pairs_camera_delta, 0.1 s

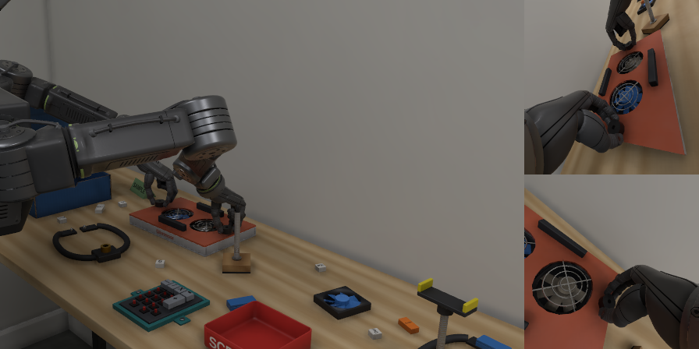R -82 123 1499, -3 95 31, 78 -17 61, 19, tips 13 23 104, 20 55 105, 5 55 105, -8 34 51, -17 33 46. L -260 68 1647, -5 95 32, -100 -6 2, 19, tips 12 -24 104, 20 -55 105, 5 -55 105, -8 -34 51, -17 -33 46. Base. Camera 629, 3 -95 -31

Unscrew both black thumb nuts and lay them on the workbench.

R: position x=+0 y=+0 z=+0 rotation rx=+0.6 ry=-24.2 rz=-7.9 grip=-15 thumb thumb_x=+0 thumb_y=+14 thumb_z=-4 index index_x=-1 index_y=-8 index_z=-2 middle middle_x=+0 middle_y=-8 middle_z=-3 ring ring_x=+0 ring_y=+0 ring_z=-1 little little_x=+0 little_y=+0 little_z=-2 | L: position x=+0 y=+0 z=+0 rotation rx=+1.0 ry=-30.3 rz=-10.4 grip=-15 thumb thumb_x=+2 thumb_y=-14 thumb_z=-4 index index_x=+0 index_y=+7 index_z=-2 middle middle_x=+0 middle_y=+7 middle_z=-2 ring ring_x=+0 ring_y=+0 ring_z=-2 little little_x=+0 little_y=+0 little_z=-1 | base forward=+0 left=+0 turn_left=+0.0
